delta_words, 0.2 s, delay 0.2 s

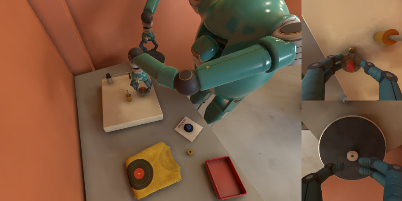R -43 614 966, 0 100 1, -99 0 16, 29, tips 0 -24 130, 12 22 131, -12 23 131. L -83 631 593, 3 100 0, -98 3 18, 39, tips 0 27 145, 12 -28 146, -12 -29 147. Base. Camera 1447, -4 78 63, 100 5 0

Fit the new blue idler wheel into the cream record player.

R right 0t500500500i500500500m500501500 L up 18 close 14t500490498i500509498m500511498 B500500500
